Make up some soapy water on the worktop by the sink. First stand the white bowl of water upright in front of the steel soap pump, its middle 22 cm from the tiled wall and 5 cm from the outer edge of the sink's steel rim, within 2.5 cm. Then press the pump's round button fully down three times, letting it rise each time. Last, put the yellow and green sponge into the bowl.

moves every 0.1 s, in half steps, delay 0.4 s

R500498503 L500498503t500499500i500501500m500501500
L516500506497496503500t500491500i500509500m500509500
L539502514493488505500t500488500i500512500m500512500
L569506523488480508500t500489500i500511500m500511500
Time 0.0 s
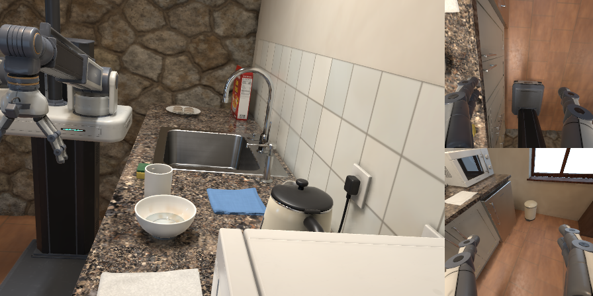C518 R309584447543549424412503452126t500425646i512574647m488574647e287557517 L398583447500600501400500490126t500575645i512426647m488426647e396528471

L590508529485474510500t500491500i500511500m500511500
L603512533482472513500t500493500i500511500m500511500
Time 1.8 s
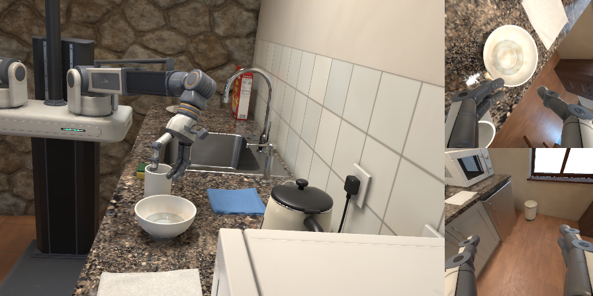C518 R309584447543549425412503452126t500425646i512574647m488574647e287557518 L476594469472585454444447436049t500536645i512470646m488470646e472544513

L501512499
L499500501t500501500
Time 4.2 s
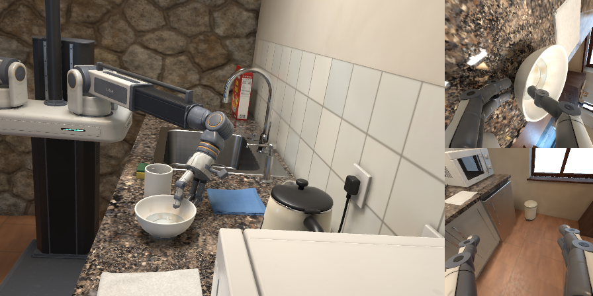C518 R309584447543549424412503452126t500425646i512574647m488574647e287557518 L486617467467578446460437434025t500522645i512480647m488480647e487568517

Lt500496500i500505500m500505500
Lt500496500i500505500m500505500
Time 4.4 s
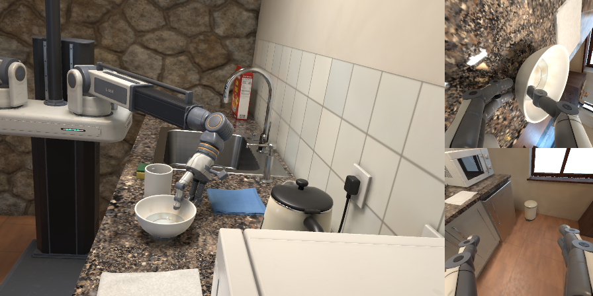C518 R309584447543549424412503452126t500425646i512574647m488574647e287557518 L486618467467578446460437434020t500520645i512483647m488483647e487568517

Lt500496500i500505500m500505500
Lt500496501i500501500m500501500
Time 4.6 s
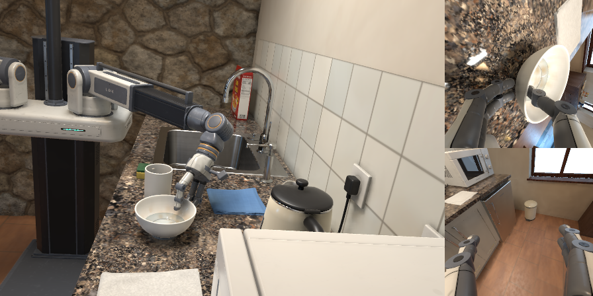C518 R309584447543549424412503452126t500425646i512574647m488574647e287557518 L486618467467578446460437434013t500516645i512486647m488486647e487569517

Lt500496500
Lt500495500i500499499
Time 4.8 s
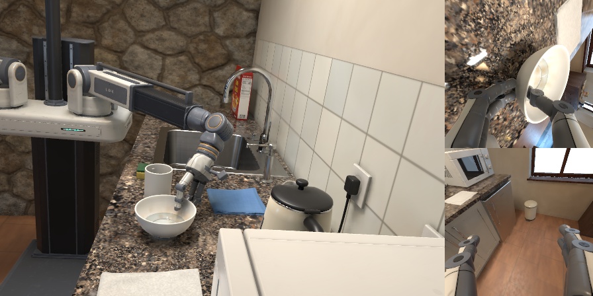C518 R309584447543549424412503452126t500425646i512574647m488574647e287557518 L486618467467578446460437434008t500514645i512489647m488489647e487569517

Lt500498499i500503499m500502499
Lt500487494i500513495m500513495
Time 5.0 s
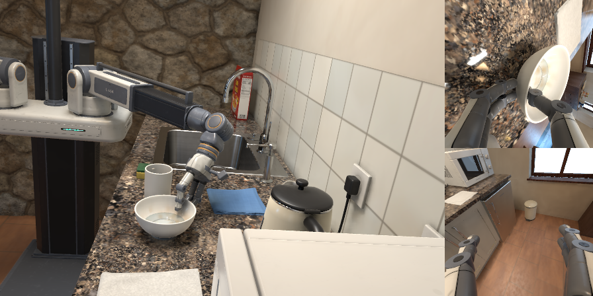C518 R309584447543549424412503452126t500425646i512574647m488574647e287557518 L486618467467578446460437434004t500512645i512490647m488491647e487569517

Lt500476485i500522489m500522489
Lt500468477i500528484m500528484
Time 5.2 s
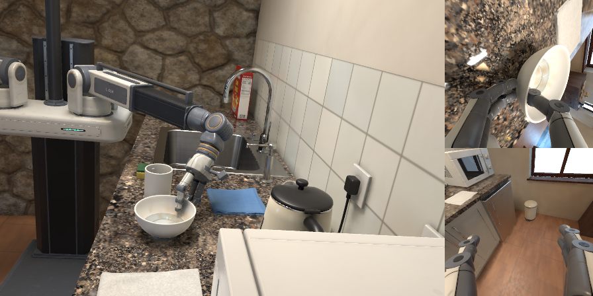C518 R309584447543549424412503452126t500425646i512574647m488574647e287557518 L486618467467578446460437434003t500510646i512490647m488490647e487569517

R499496501 Lt500469478i500526485m500526485
Li500525486
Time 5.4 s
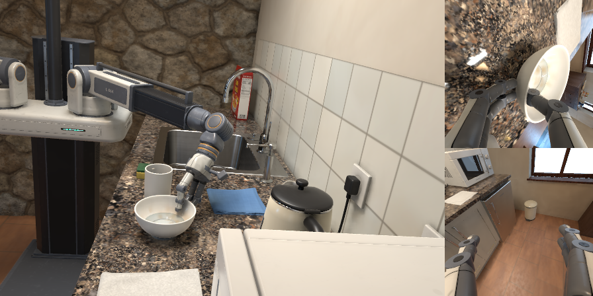C518 R309584447543549424412503452126t500425646i512574647m488574647e287557518 L486618467467578446460437434002t500509646i512490647m488490647e487569517

hold
hold
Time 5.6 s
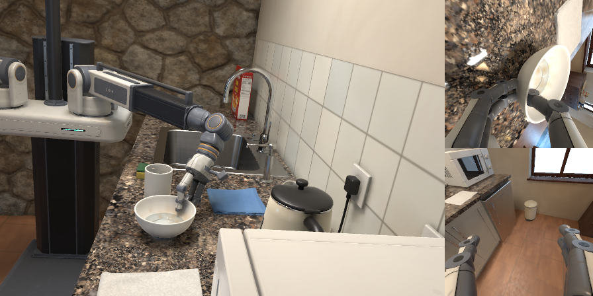C518 R309584447543550424412503452126t500425646i512574647m488574647e287557518 L486618467467578446460437433000t500508645i512493646m488493646e487569516

hold
L500486503494500503500
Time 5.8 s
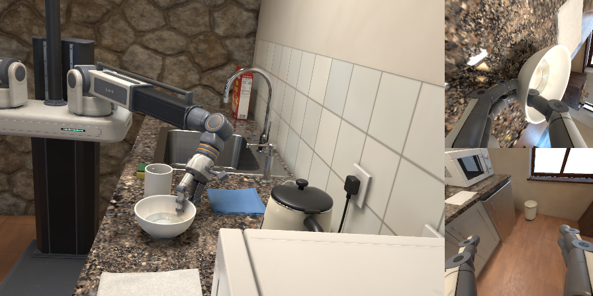C518 R309584447543550424412503452126t500425646i512574647m488574647e287556517 L486618467468578446460437433000t500507645i512493646m488493646e487569516

L500476506490498505500
L503470511488496508500
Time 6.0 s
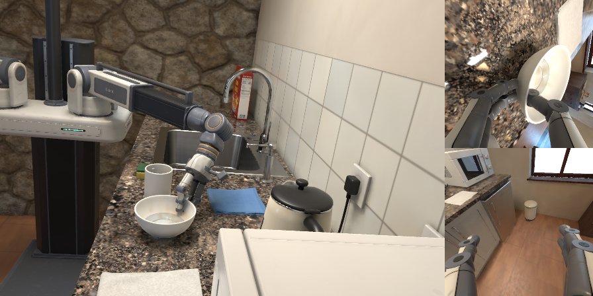C518 R309584447543550425412503452126t500425646i512574647m488574647e287556517 L486618467468578446460437433000t500507645i512493646m488493646e486569516

L506470520488492508500
L514474532492486503500
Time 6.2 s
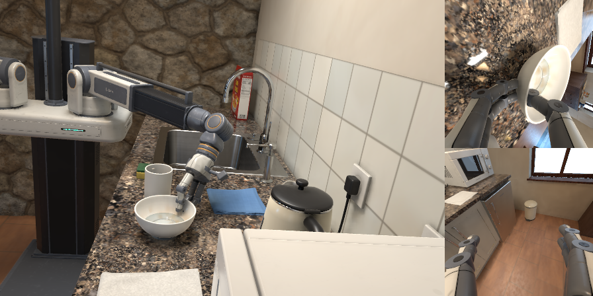C518 R309584447543550424412503452126t500425646i512574647m488574647e287556517 L486618467468578446460437433000t500507645i512493646m488493646e486569516

L520476546496482502500
L525482561496476502500
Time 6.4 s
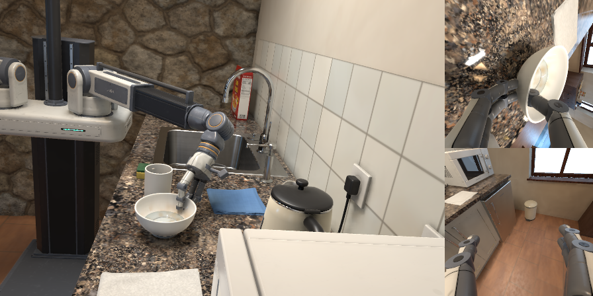C518 R309584447543550425412503452126t500425646i512574647m488574647e287556517 L486615468466575443462434435000t500508645i512493646m488493646e487568519

L530488571496470502500
L533494582499464501500
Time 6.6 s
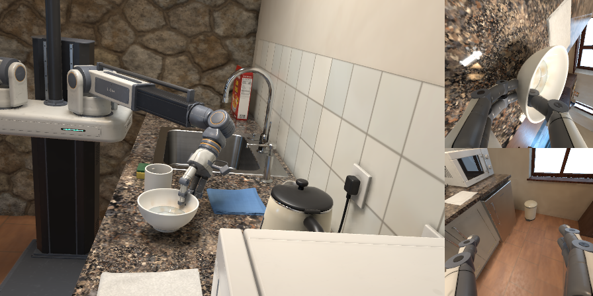C518 R309584447543550425412503452126t500425646i512574647m488574647e287556517 L487613469467573440465431436000t500508645i512493646m488493646e488568521

L533494585499462501500
L530494588497462500500
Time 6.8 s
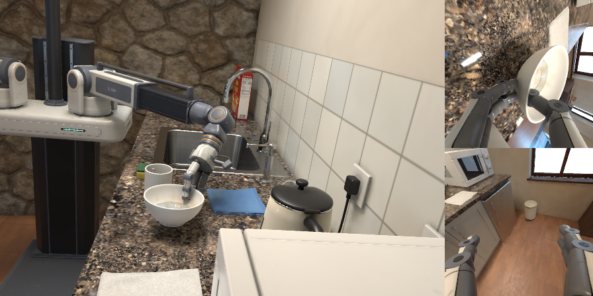C518 R309584447543550425412503452126t500425646i512574647m488574647e287556517 L490612474471573438470431434000t500508645i512493646m488493646e487566526

L526496590497462500500
L522496591499460501500
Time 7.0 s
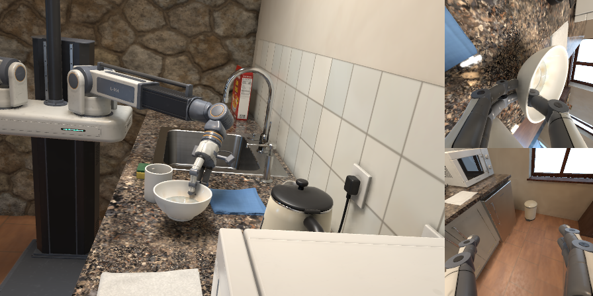C518 R309584447543550424412503452126t500425646i512574647m488574647e287556517 L493611481478572434477431432000t500508645i512493646m488493646e486566534

L519494591499460501500
L518494590499462499500
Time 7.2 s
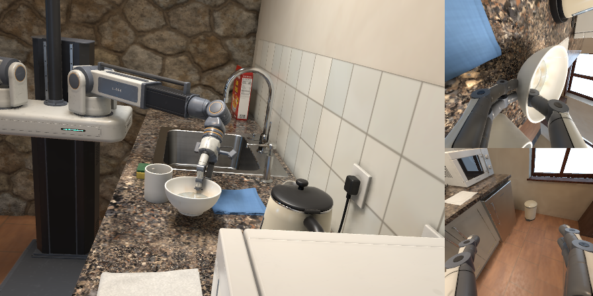C518 R309584447543550424412503452126t500425646i512574647m488574647e287556517 L497611490487572432487431429000t500508645i512493646m488493646e484566542

L516496589499462499500
L515496587499462499500
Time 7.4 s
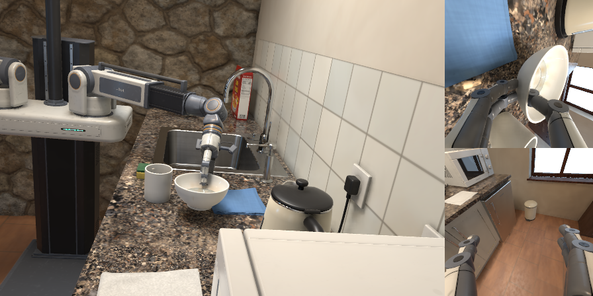C518 R309584447543550424412503452126t500425646i512574647m488574647e287556517 L500611499497572431497430428000t500508645i512493646m488493646e480566551

L515496587499464501500
L518494590499472501500
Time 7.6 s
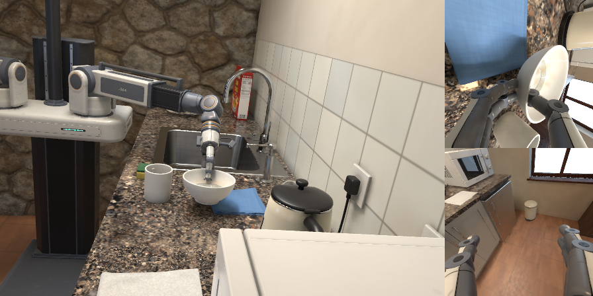C518 R309584447543550424412503452126t500425646i512574647m488574647e287556517 L502611508506572431507431428000t500508645i512493646m488493646e476566559

L523496593499482499500
L529496595
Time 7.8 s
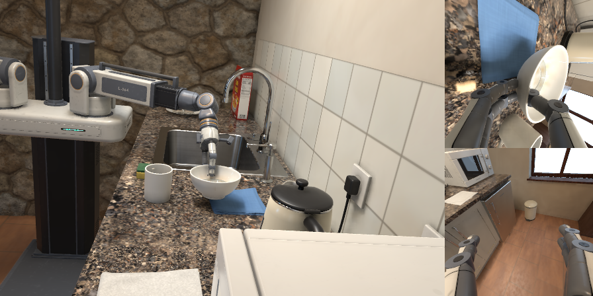C518 R309584447543549424412503452126t500425646i512574647m488574647e287556517 L505611519518572433519431430000t500508645i512493646m488493646e470566569

L530496594
L530494591
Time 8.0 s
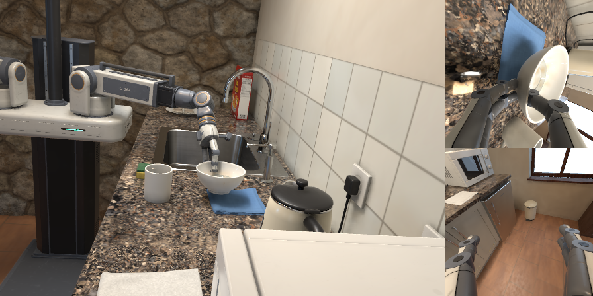C518 R309584447543549424412503452126t500425646i512574647m488574647e287556517 L506611525523572435525431432000t500508645i512493646m488493646e468566573

L526494584
L521496574
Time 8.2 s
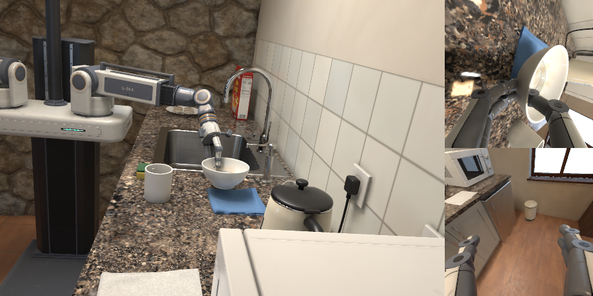C518 R309584447543549424412503452126t500425646i512574647m488574647e287556517 L510611537527572436528431434000t500508645i512493646m488493646e468566583

L516496562
L513496548
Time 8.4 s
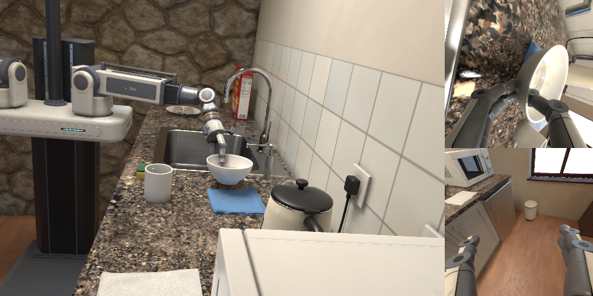C518 R309584447543549424412503452126t500425646i512574647m488574647e287556517 L512611544527572436528431434000t500508645i512493646m488493646e470566586

L510496534
L503496517
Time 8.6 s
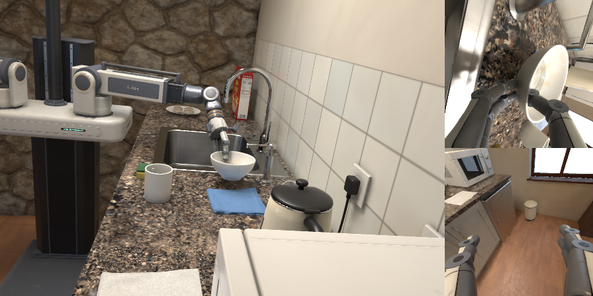C518 R309584447543549424412503452126t500425646i512574647m488574647e287556517 L515611553527572436528430434000t500508645i512493646m488493646e472566593

hold
hold
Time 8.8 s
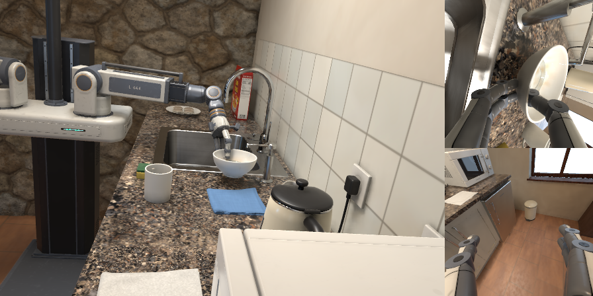C518 R309584447543549424412503452126t500425646i512574647m488574647e287556517 L517611559527572436528431434000t500508645i512493646m488493646e475566600

L510502504
L520510505500500500500
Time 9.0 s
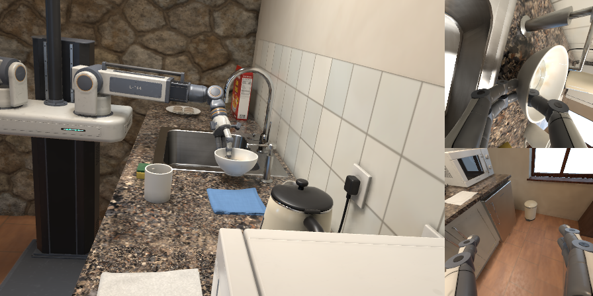C518 R309584447543549424412503452126t500425646i512574647m488574647e287556517 L518611562527572436528431434000t500508645i512493646m488493646e476566601

L523518505
L514520502501500499500
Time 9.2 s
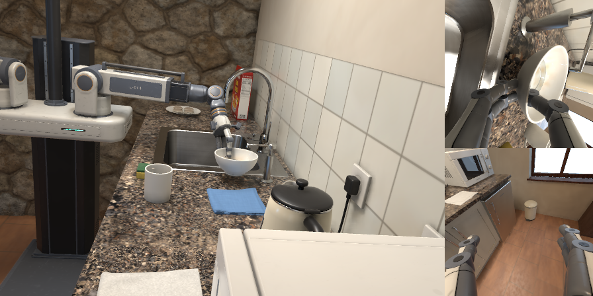C518 R309584447543549424412503452126t500425646i512574647m488574647e287556517 L517611561527572436528431434000t500508645i512493646m488493646e476566601

L506518503
L501514501500500500500
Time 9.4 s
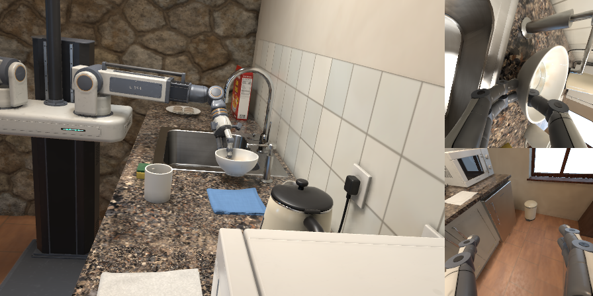C518 R309584447543549424412503452126t500425646i512574647m488574647e287556517 L519612562527572436528431434000t500508645i512493646m488493646e476566601

L499510501
L499506501
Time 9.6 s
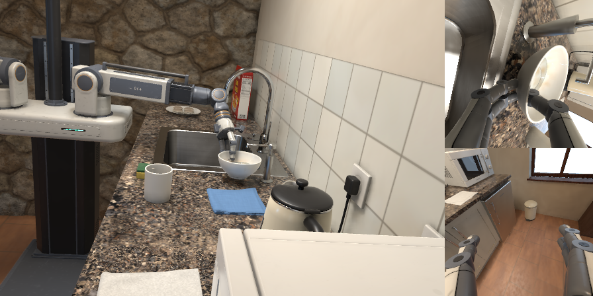C518 R309584447543549424412503452126t500425646i512574647m488574647e287556517 L521615562526573437529431433000t500508645i512493646m488493646e479568602

hold
L499498501
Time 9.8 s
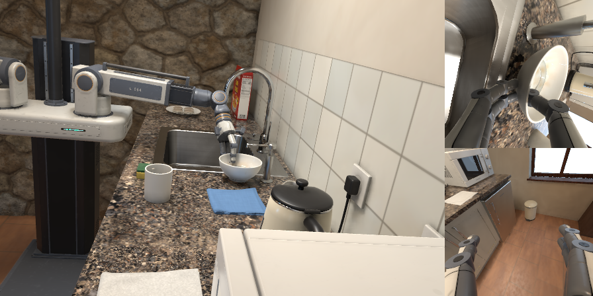C518 R309584447543549424412503452126t500425646i512574647m488574647e287556517 L522617562527573437528432433000t500508645i512493646m488493646e480570601

hold
hold
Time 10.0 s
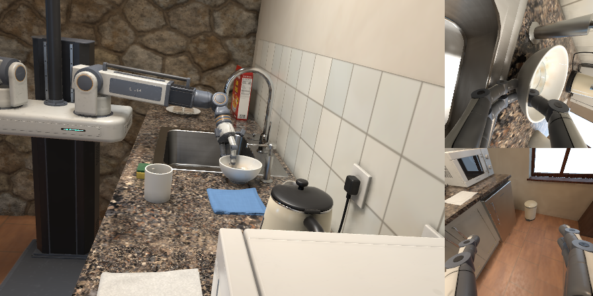C518 R309584447543549424412503452126t500425646i512574647m488574647e287556517 L522618562526573437529432432000t500508645i512493646m488493646e480571601

L500500500501500499500t500476485i500519491m500520490
Lt500491496i500507497m500507497
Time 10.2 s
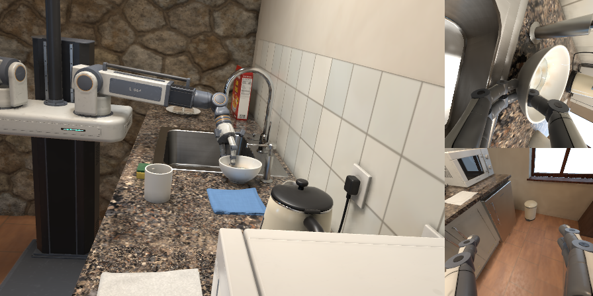C518 R309584447543549424412503452126t500425646i512574647m488574647e287556517 L522618562526573437529432433000t500508645i512493646m488493646e481571601

L499498499500500500500t500501500i500499500m500499500
Lt500502500i500498500m500498500
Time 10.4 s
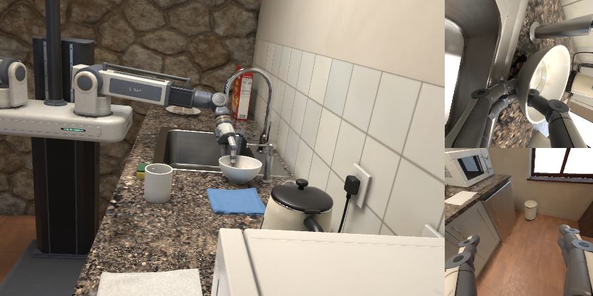C518 R309584447543549424412503452126t500425646i512574647m488574647e287556517 L522618562526573437529432433000t500508645i512493646m488493646e480571601

Lt500502499i500496500m500496500
L499502501t500502499i500495500m500495500
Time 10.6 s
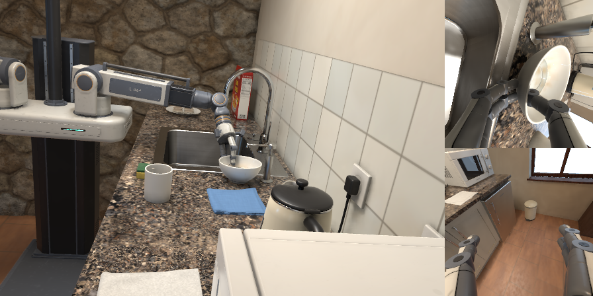C518 R309584447543549424412503452126t500425646i512574647m488574647e287556517 L522619562527574438528433432000t500508645i512493646m488493646e480571601

Lt500511500i500487501m500487501
Lt500514500i500488501m500487501
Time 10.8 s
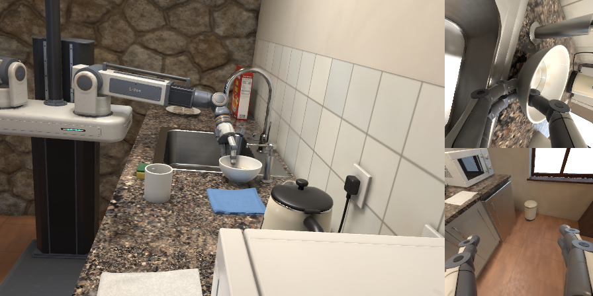C518 R309584447543549424412503452126t500425646i512574647m488574647e287556517 L522618562527574438529432432001t500510646i512493646m488493646e480571601

L499496501t500513500i500490501
Lt500505500
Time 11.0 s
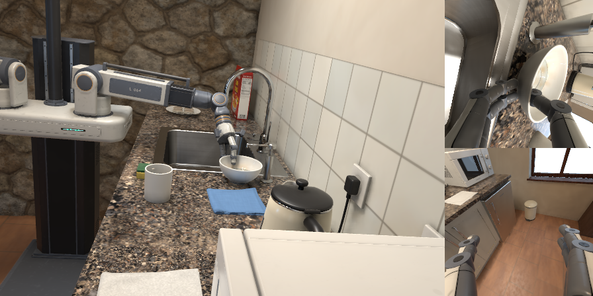C518 R309584447543549424412503452126t500425646i512574647m488574647e287556517 L522618562527574438529432432004t500512645i512491646m488491646e480571601

hold
Lt500498500
